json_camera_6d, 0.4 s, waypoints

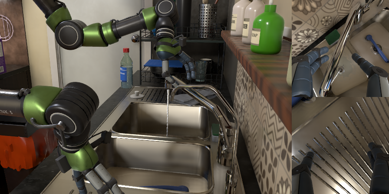R -101 223 627, 34 89 29, 68 -2 -74, 126, tips 0 -75 146, 12 74 147, -12 74 147. L 127 -60 962, 47 88 11, -73 45 -52, 55, tips 0 37 146, 12 -36 147, -12 -35 147. Camera 441, 0 -95 -30
{"right": {"position": [-0.101, 0.223, 0.627], "rotation": [0.653, -0.446, 0.612, 0.676, -0.021, -0.737], "gripper": 0.126, "thumb": [0.000, -0.075, 0.146], "index": [0.012, 0.074, 0.147], "middle": [-0.012, 0.074, 0.147]}, "left": {"position": [0.127, -0.060, 0.962], "rotation": [0.504, -0.162, -0.848, -0.725, 0.454, -0.518], "gripper": 0.055, "thumb": [0.000, 0.037, 0.146], "index": [0.012, -0.036, 0.147], "middle": [-0.012, -0.035, 0.147]}}

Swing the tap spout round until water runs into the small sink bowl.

{"right": {"position": [-0.101, 0.223, 0.627], "rotation": [0.653, -0.447, 0.612, 0.676, -0.022, -0.737], "gripper": 0.126, "thumb": [0.000, -0.075, 0.146], "index": [0.012, 0.074, 0.147], "middle": [-0.012, 0.074, 0.147]}, "left": {"position": [0.141, -0.031, 0.965], "rotation": [0.504, -0.162, -0.848, -0.725, 0.454, -0.518], "gripper": 0.039, "thumb": [0.000, 0.027, 0.146], "index": [0.012, -0.027, 0.147], "middle": [-0.012, -0.026, 0.147]}}
